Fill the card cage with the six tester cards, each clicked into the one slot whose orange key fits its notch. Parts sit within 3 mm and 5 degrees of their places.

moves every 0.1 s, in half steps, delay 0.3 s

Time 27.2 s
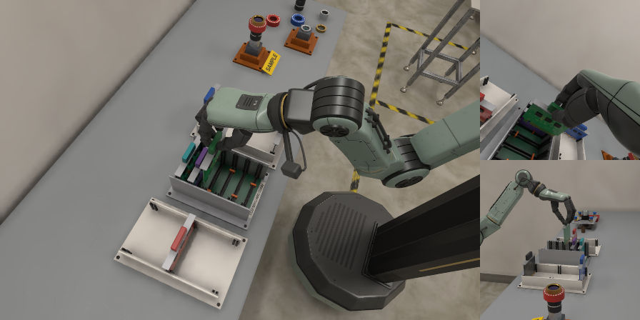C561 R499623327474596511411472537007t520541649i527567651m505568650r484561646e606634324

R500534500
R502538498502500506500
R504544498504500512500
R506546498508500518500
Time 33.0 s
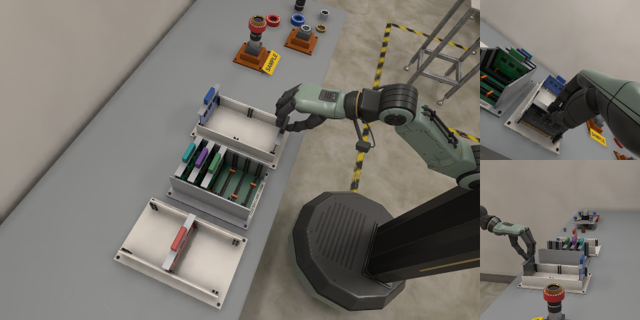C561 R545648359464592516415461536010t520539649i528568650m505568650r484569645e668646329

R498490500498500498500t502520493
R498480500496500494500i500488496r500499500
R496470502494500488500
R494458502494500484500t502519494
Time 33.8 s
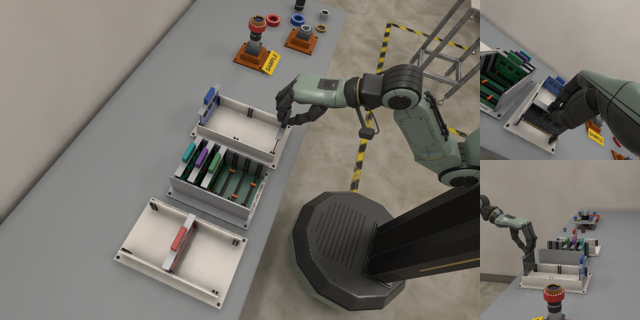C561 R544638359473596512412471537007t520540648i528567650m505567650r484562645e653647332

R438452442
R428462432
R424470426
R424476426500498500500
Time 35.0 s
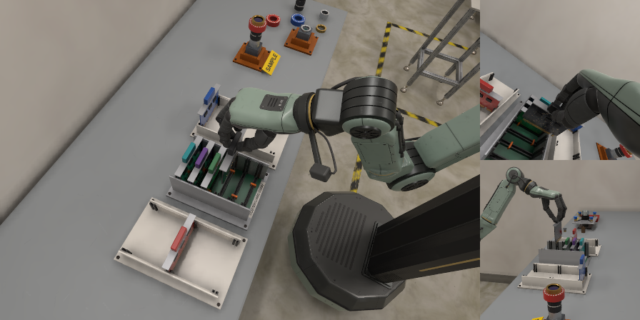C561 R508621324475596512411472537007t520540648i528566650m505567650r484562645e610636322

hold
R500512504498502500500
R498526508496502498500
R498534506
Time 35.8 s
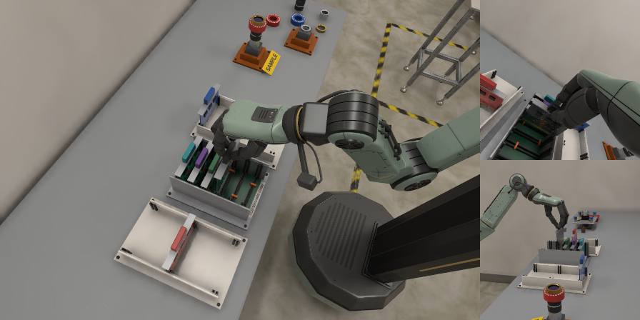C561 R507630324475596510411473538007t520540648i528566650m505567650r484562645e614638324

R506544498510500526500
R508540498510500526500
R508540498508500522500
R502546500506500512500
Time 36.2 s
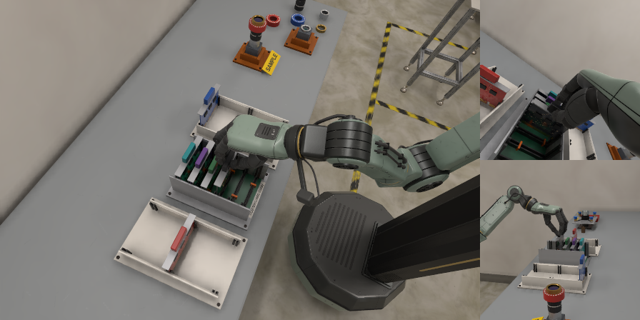C561 R507639323462591515416460536008t520541648i528567650m505568650r484562645e627643325

R498546504
R498540504i498486494m501490496
R500536504
R498528502i499485495m501490496
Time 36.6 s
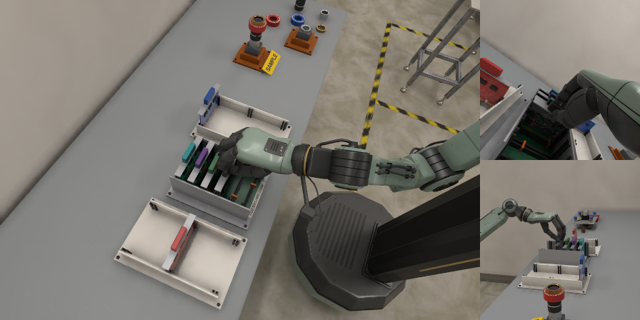C561 R508645323453586519421450534008t520543648i528570651m505570651r484562645e637645327

R494524500
R494510502
R496496504
R498496504
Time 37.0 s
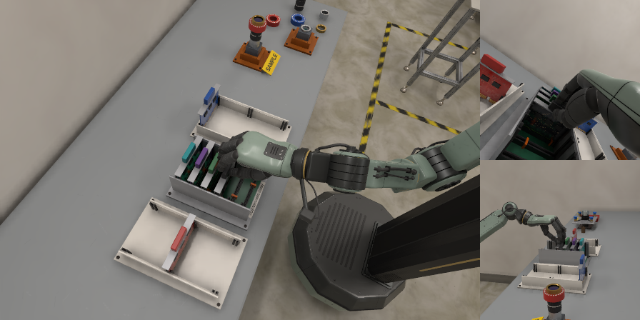C561 R508647323453586519421449534008t519545647i527572651m505571652r484562645e638645327

R498496504
Ri499487495m500491496
R500498504
hold
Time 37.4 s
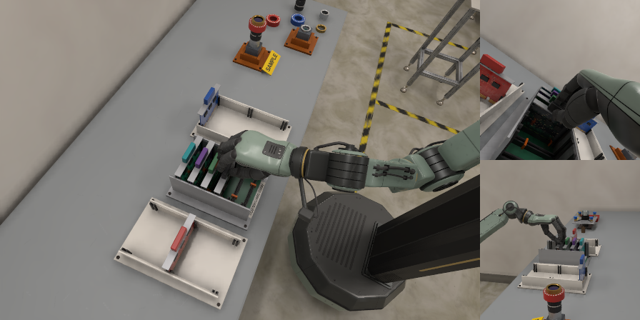C561 R508646323454587519420450534008t520543648i528570651m506570651r484562645e637645327

hold
R500500504t501509497i500493498m500496498
R502500502t501500500i500499500m501500500
R502498502t500499500i500501500m500501500r500501500
R502492502
R504482500t500499500i500500499m500501499r500502500
R504468500i500501500r500502500
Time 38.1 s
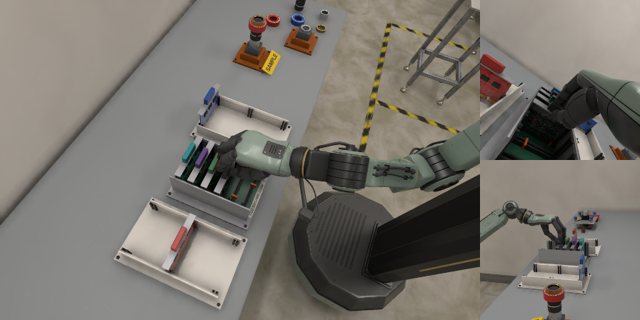C561 R508646323454587519420450534011t520541648i528571651m506571652r484562645e637645327

R502452504t500495500i500505499m500505499r500506500
R498444512498500498500t499491500i500509499m500509499r500509500
R488436534498500496500t499489500i500510499m500510499r500514500
R482434560500500496500
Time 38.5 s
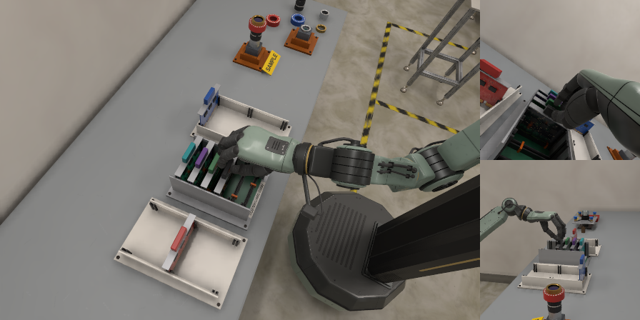C561 R509639324453586519421450534015t520539648i528573651m506573651r484565645e635645327

R478450580498500496500t500497501r500511500
R476472592498500496500
R476492598500500496500
R476504598500500496500
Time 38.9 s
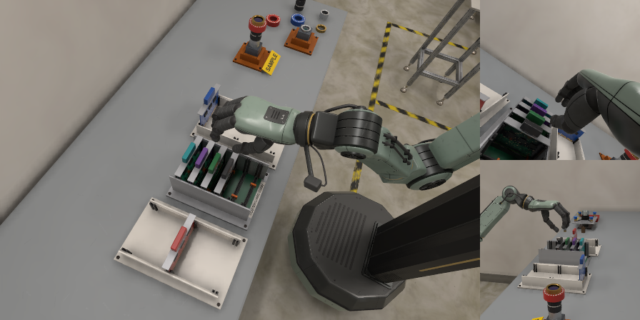C561 R505627335456588518419453535035t519529648i528583650m506583650r484580645e625642328

R476514596498502496500
R476524596498502496500
R476532594500500498500
R478538588500500498500
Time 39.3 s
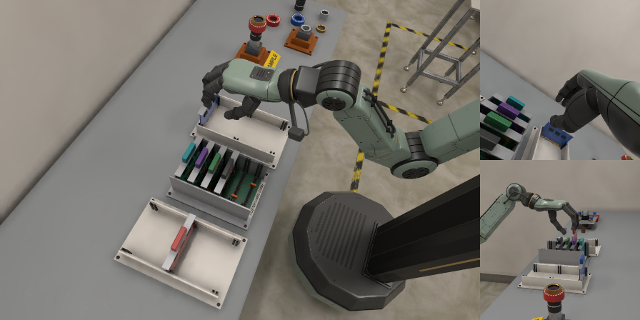C561 R500627357460590516417456535035t519529649i528583650m506583650r484584645e619640335

R482542572500500498500
R486540552500500498500
R492534530
R496524512
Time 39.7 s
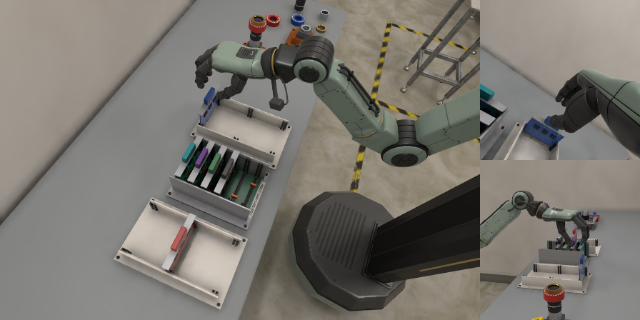C561 R495635376462591515416459535035t519529649i528583650m506583650r484584645e616639342

R500514504
hold
hold
hold
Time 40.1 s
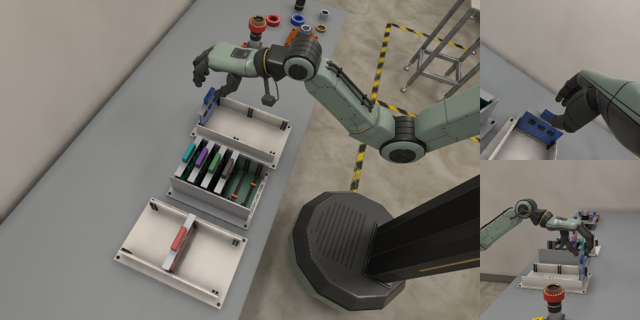C561 R494641380462591516416459535035t519529649i528583650m506583650r484584645e617639343

R500516498500502500500t500506500i500497500m500496500r500497500
R502530496t500508500i500495500m500495500r500495500
R502530498m500495500r500495500
R500522500t500506500i500495500m500495500r500495500
R500514500t500505500i500495500m500495500r500495500
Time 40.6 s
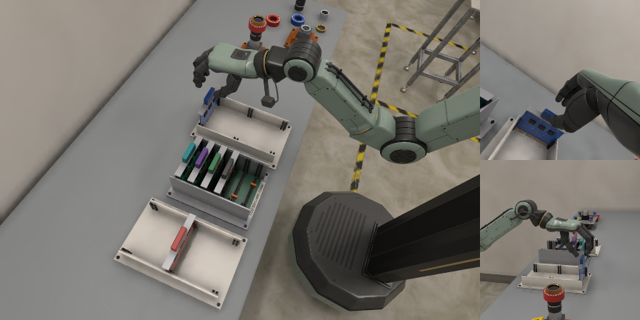C561 R494643380463591516416459536030t519532649i528582650m506581650r484582645e618640342

R500508500t500505500i500495500m500495500r500495500
Rt500506500i500495500m500495500r500495500
R500500500t500506500i500495500m500495500r500495500
Rt500500499i500497500m500500499r500495500
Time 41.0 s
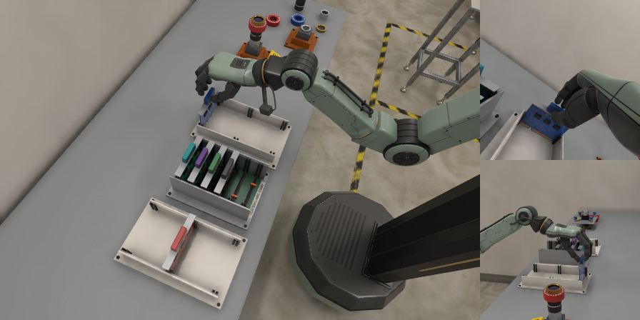C561 R494647380463591516416459536016t519540649i528575650m506575650r484575645e619640342

Rt501509497i499496499m500497499r500496500
Rt502517494i499493497m500496498
Rt502523492i499490496m500494497
Rt502521492m500494497
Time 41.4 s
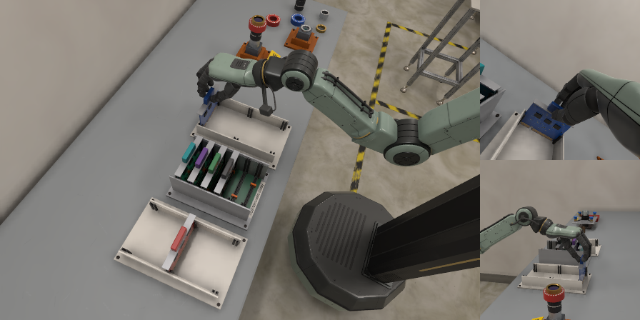C561 R494648380462591516416459536012t519541649i528572650m506573650r484569646e619640342

R498492500498500496500t502520493i500489496m500493497r500499500
R496480502496500492500
R494466504494500486500
R494456502494500482500
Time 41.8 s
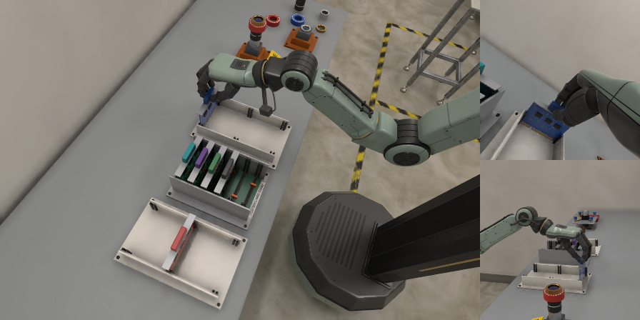C561 R494648380463591516416459536009t519544648i527572650m505573650r484568646e620640342

R498442500496500488500
R502432496
R510432476
R516438452
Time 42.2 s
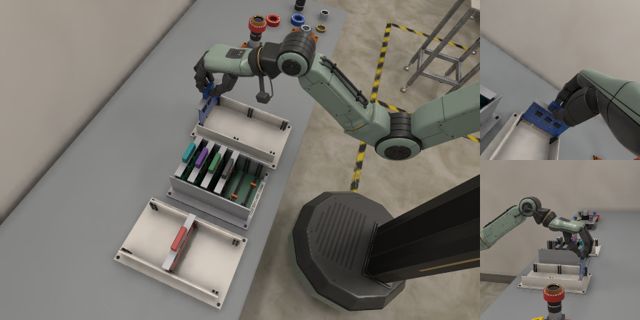C561 R494640380473595512412470537008t519544649i527571649m505572649r484567645e609635345

R522448434
R528454420
R530462412
R530466410
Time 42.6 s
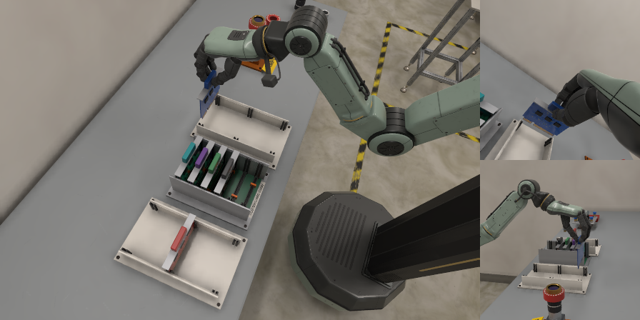C561 R496626373473596512412471537008t519544649i527571649m505571649r484567645e605634343

R532470410
R532476408
R532482408
R532488406
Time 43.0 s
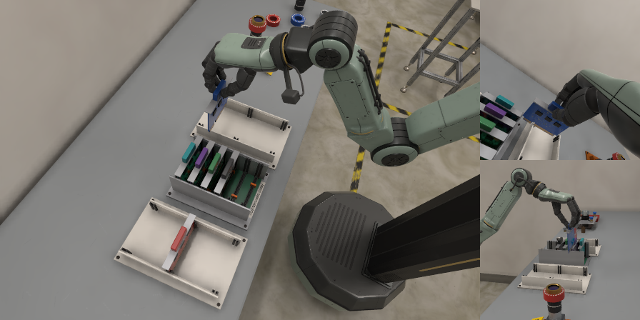C561 R503617354473595512412470538008t519544649i527571649m505571649r484567645e605634335

R532502406
R532514410
R526528430
R516538454
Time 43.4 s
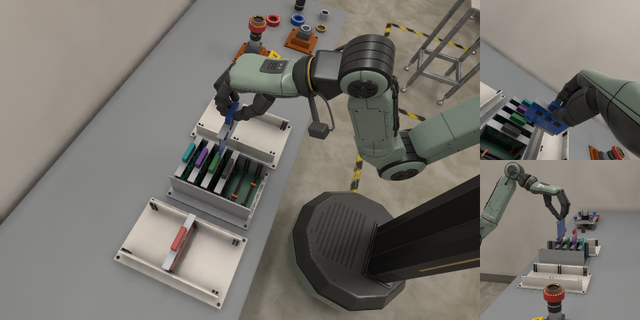C561 R510614334473595512412470538008t519544649i527571649m505571649r484567645e608635325

R508536476
R504528492
R500514498
hold
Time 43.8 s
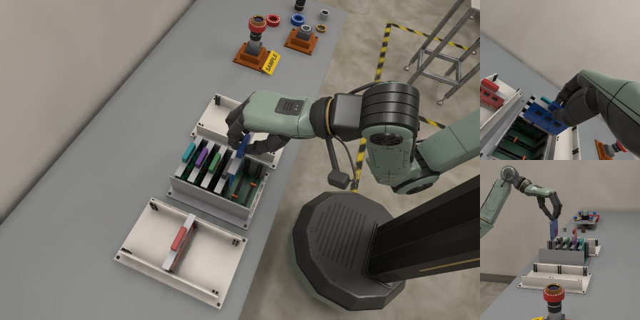C561 R515620320473596512412471537008t519544649i527571649m505571649r484567645e615638321

R500500500
hold
hold
hold
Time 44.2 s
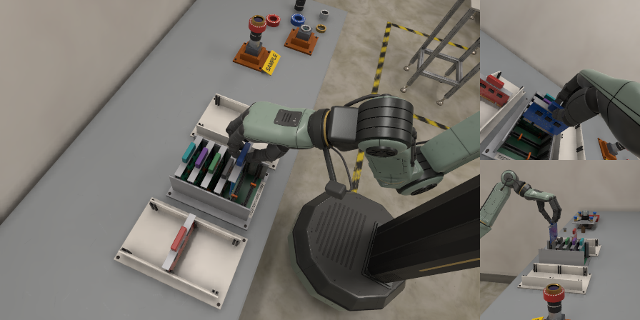C561 R515623320473596512412471537008t519544649i527571649m505571649r484567645e616639321

R504512500
R506526498
R504532498
R502534500
R502540500502500504500
R502544500504500510500
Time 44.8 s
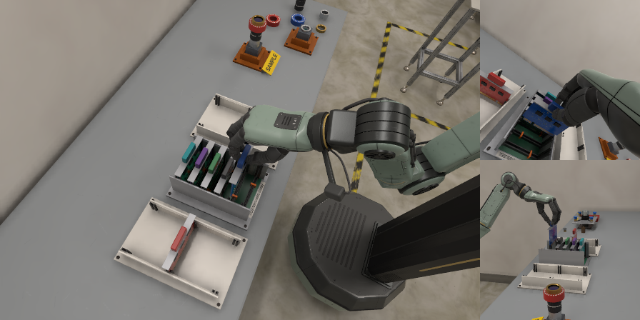C561 R515627319473596512412471537008t519544649i527571649m505571649r484567645e620640322

R504544498508500518500
R508542498510500522500
R508540498508500522500
R504540500508500520500
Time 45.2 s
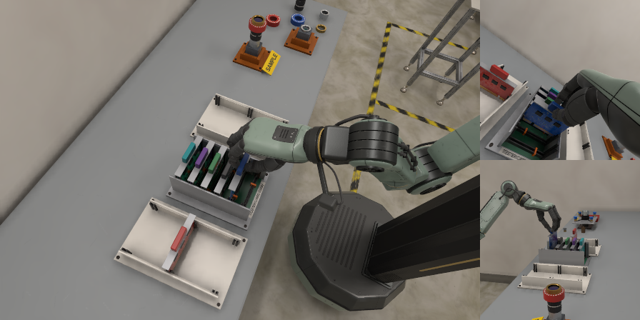C561 R515636319469594514414466537008t519544649i527571649m505571649r484567645e630644324

R502546500
R500546502t501517494i499487496m501491497
R498542504500500500500
R500534504
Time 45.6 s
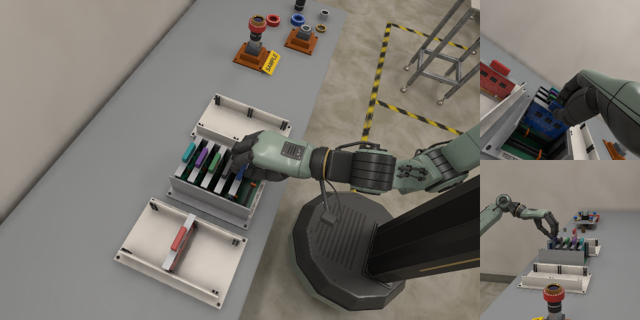C561 R517643319455587520420451534008t519546648i527574650m505574650r484567646e642646327

R498526500
R496522498t502517494i500486496m500491497
R496508500
R498494502
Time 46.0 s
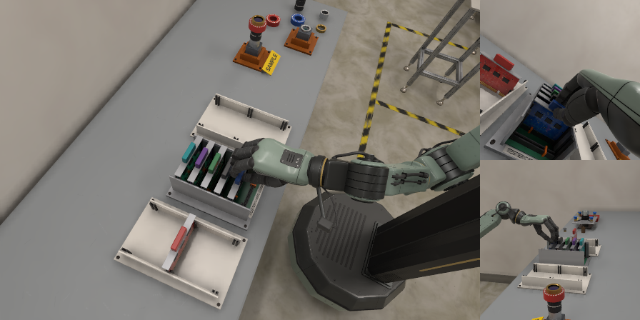C561 R517647319453586520421449534008t519547647i527575650m506575651r484567646e644646328

R498492502
hold
hold
Rt502513495i499490497m500494497
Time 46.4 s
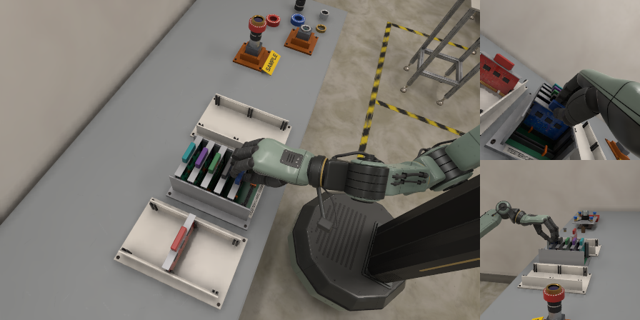C561 R516647319455587520420451534008t519547648i527574651m505574651r484567646e643646328

R500498500t500505499i500497499m500498499
R502496500t499500500i500501500m500501500
R504490500t500499500r500501500
R504480498i500501500m500501500r500502500
R502470496
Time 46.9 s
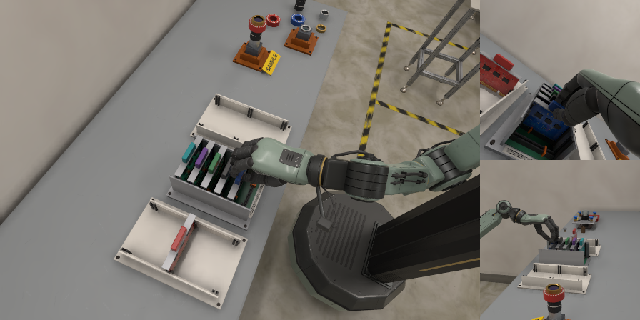C561 R516646319455587520420451534010t519546648i527575651m505575651r484567646e643646328

R494462490t500498500i500503500m500503500r500504500
R482460480500500498500t500491500i500505499m500505499r500510500
R462464460498500496500t500487500i500507499m500507498r500513500
R444470442498500494500t501488501r500511500
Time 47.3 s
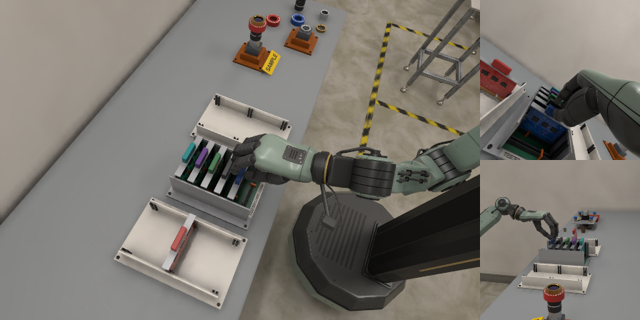C561 R516640318454587520420450534013t519544648i527576651m505577652r484569645e640646327

R438480434498498494500m500502499
R438488432498498496500
R438496432498500496500i500499500
R436502432496500496500
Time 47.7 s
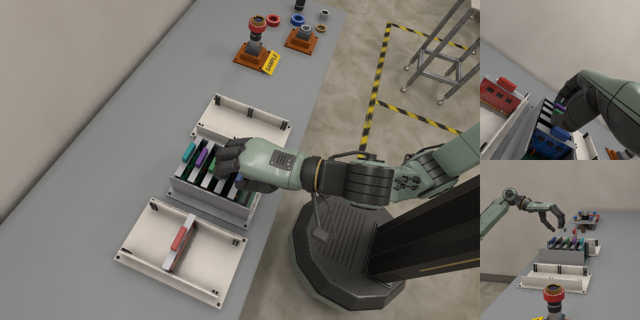C561 R506634307458589519418454534033t519531649i527583650m505583650r484583645e624641319

R436510432496498496500
R440516434
R452522446498500498500
R464524462498500498500
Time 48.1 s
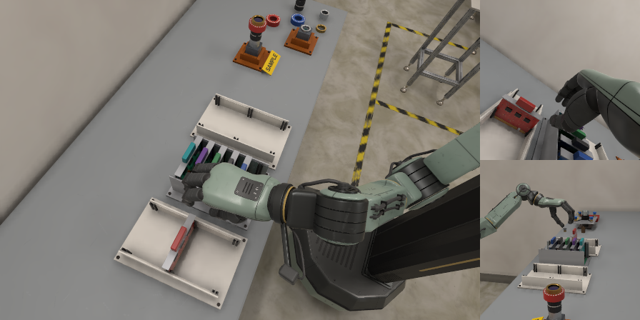C561 R492634292461591517416458535033t520530649i527582650m505583649r484583645e610634310

R478524476
R490522488
R498514498
hold
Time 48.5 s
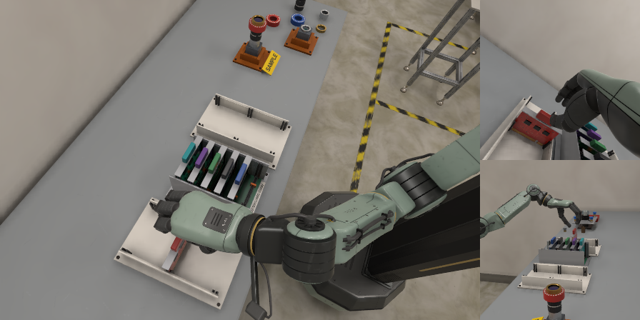C561 R483638283463591517416459535033t520530649i527582650m505583649r484583645e604629305

hold
R500500500
hold
hold
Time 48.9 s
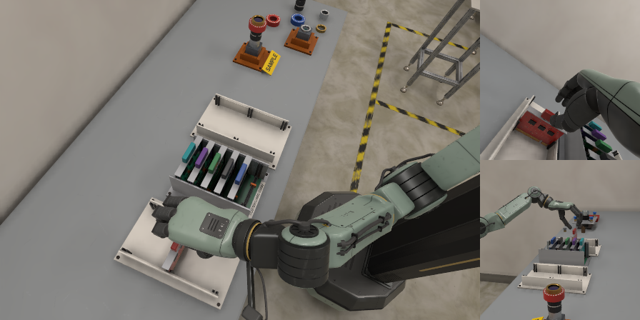C561 R483641282462591516416459535033t520530649i527582650m505583649r484583645e603629304

R502516500t500503499i500499500m500499500r500498500
R502530500t500507499i500496500m500496500r500495500
R502530500t500506500i500496500r500495500
R500522500i500495500m500496500r500495500
R500514500t500503500i500495500m500496500r500495500
R500508500t500504500i500495500m500496500r500495500
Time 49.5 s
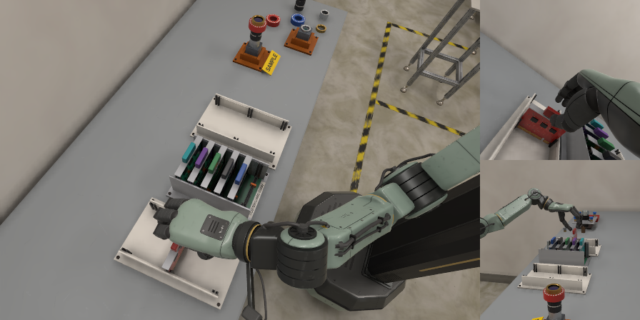C561 R483645282462591516416459535027t520534648i527580650m505581650r484580646e605630305

Rt500504500i500495500m500496500r500495500
Rt500504500i500495500m500496500r500495500
Rt500504500i500495500m500496500r500495500
Rt499500500i500499500m500496500r500495500
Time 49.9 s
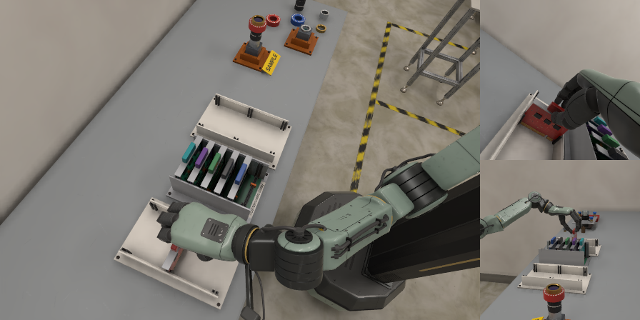C561 R483648282462591516416459535017t520539649i527574650m505576650r484574646e605630305

Rm500495500r500495500
Rt500505499i500497499m500500499r500497500
Rt501514496i500492498m500499499
R498492500498500496500t502521493i499489496m500497498
